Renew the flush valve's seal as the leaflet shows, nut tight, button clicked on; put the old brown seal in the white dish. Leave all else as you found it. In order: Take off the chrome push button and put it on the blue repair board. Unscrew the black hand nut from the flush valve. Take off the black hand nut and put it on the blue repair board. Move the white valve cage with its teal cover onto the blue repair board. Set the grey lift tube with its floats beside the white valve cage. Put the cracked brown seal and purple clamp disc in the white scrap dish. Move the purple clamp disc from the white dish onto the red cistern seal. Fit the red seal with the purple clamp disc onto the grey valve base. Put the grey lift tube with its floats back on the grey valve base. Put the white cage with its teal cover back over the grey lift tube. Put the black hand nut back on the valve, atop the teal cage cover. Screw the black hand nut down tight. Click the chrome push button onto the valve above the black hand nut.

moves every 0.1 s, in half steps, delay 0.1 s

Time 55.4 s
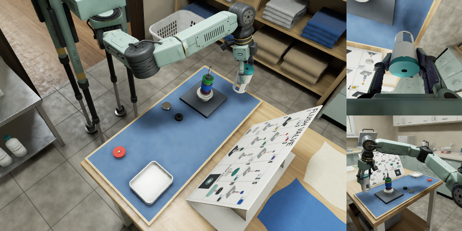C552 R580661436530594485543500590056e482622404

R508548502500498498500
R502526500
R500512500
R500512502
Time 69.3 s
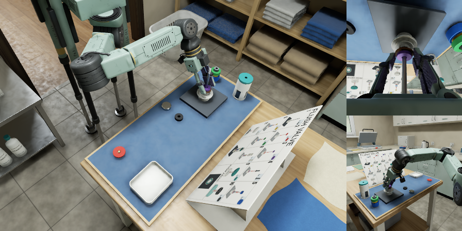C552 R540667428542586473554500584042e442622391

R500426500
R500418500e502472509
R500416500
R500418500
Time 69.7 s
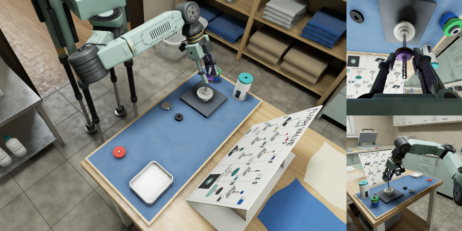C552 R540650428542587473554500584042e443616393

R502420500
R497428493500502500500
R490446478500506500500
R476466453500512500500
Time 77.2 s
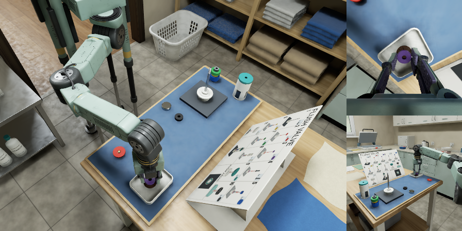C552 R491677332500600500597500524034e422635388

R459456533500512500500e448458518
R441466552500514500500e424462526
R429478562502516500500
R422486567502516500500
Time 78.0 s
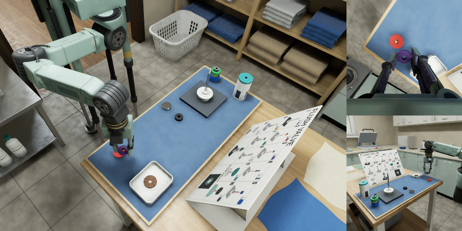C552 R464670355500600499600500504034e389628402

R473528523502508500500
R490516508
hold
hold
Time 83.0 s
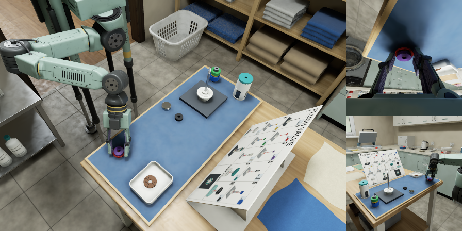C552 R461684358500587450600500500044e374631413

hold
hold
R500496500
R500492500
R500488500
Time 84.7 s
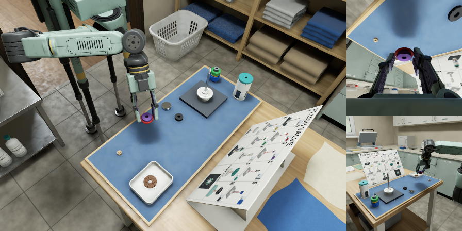C552 R489656383519586453593500538043e389615407

R581460568500472500500e574506453
R579464566500472500500e575506457
R577464566500474500500e575486472
R577464568500474500500
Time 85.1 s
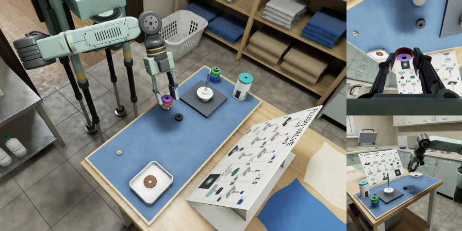C552 R505648397527587458584501555043e405614399

R580462570500474498500e586488478
R579466568500474498500e595504473
R581468568500472498500e593498481
R579470568500472500500e586482496
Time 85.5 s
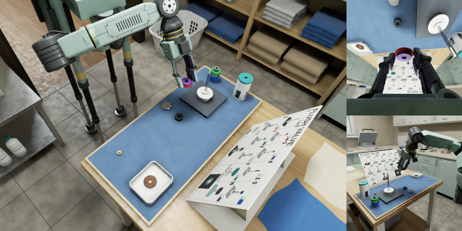C552 R522641411535587464572500570043e424611395

R580474572500474500500e587482502
R571484563500476498500e588506497
R556500549500480498500e573522492
R535508529500486498500e544520494
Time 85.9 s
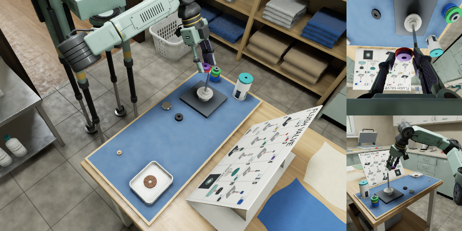C552 R537636425540587471558500582043e442611395

R514506513e517508497
hold
hold
hold
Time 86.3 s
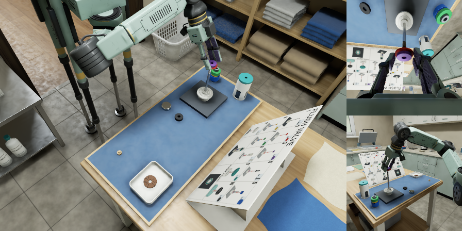C552 R540637428542586473554500584043e445612395

hold
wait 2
R500504500
R500510500
R500516500
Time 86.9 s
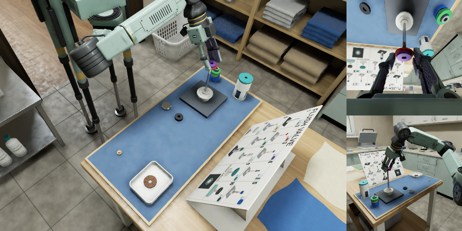C552 R540638428542586473554500584043e444613394

R500518500
R500518500
R500522500
R500536500
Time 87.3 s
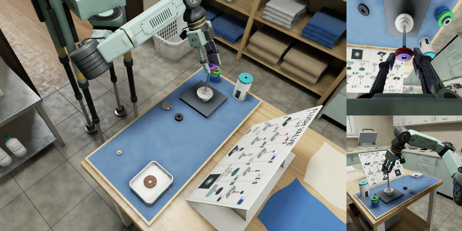C552 R540642428542586473554500584043e444614394

R500552500
R500562500
R500568500
R500572500
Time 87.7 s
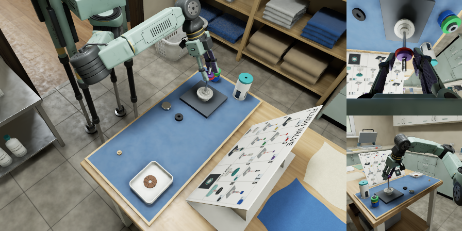C552 R540654428542586473554500584043e443619392

R500572500
R500566500
R498560500
R498540500
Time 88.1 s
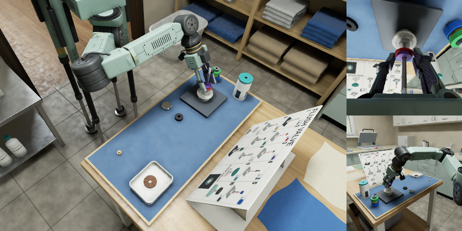C552 R540669428542586472554500584043e443625390

R500522500
R500508500
hold
hold
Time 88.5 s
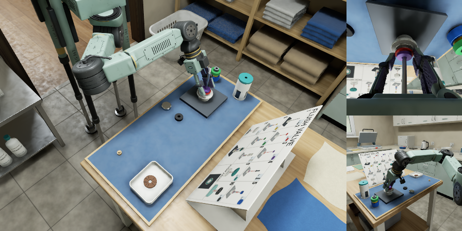C552 R540672428542586473554500584043e443626390

R500500500500500500515
hold
hold
hold
hold
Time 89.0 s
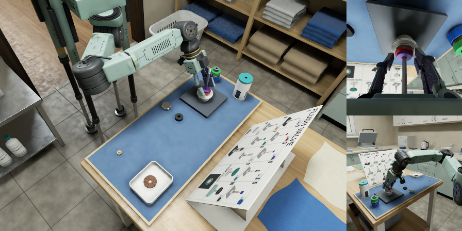C552 R540672428542586473554500584058e443626390

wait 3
R498498502
R481482513e494498501
R463466523
R454456530
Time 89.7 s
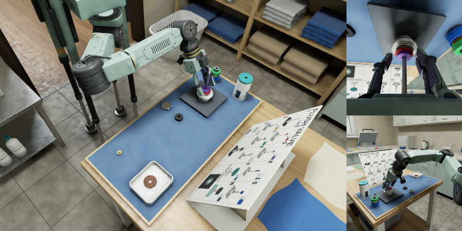C552 R538669430542586473554500584059e441625390

R455454534502500502500
R472460537504498509500
R494468542509496516500
R525476550514494523500
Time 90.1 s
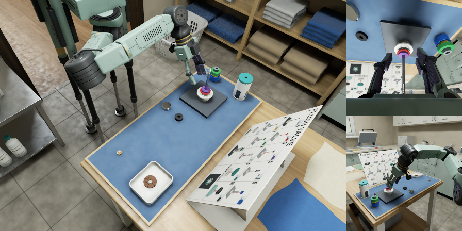C552 R530660437539588475553500585059e442620392

R551482555517492528500
R566488558517490530500
R571494556517490530500
R567502552517492528500
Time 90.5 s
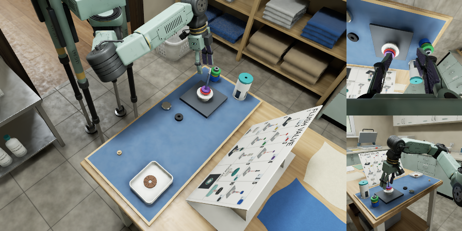C552 R541657449522597487548501588059e464615398

R566510549515492527500
R552522538512492525500
R534530527509494518500
R516522513506496509500
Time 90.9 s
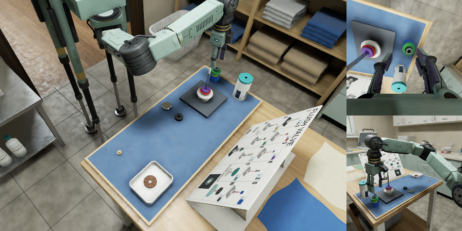C552 R553660458502600498543501590059e482618406

hold
hold
R500500500
hold
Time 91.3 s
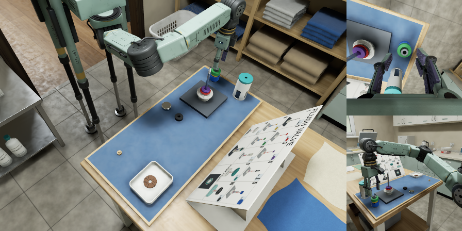C552 R554662459500600500542500591059e483619406

hold
hold
R500522500500502500477
R500542500
R500540498
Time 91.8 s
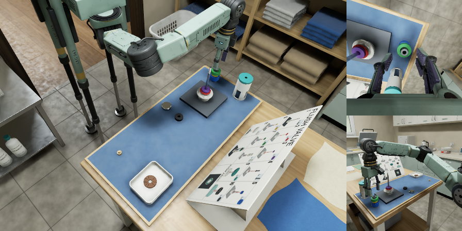C552 R554665459500600500542500591055e483621405

R498524498
hold
hold
hold
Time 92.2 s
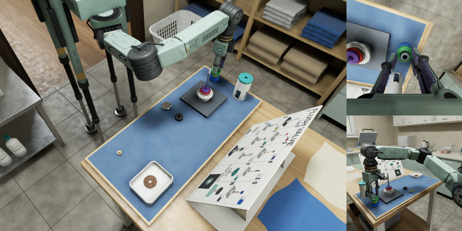C552 R554669459500600500542500591036e483622405

R500500502500500500464
hold
hold
hold
hold
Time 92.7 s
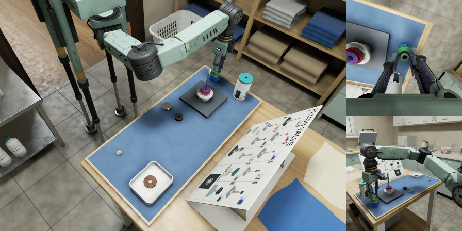C552 R554669459500600500543500591021e483622405

hold
hold
hold
R500498500
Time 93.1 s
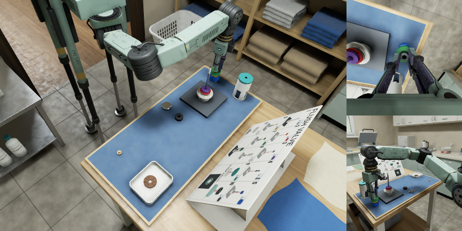C552 R554669459500600500542500591020e483622405

R500492500
R500470498
R499440494
R493414484
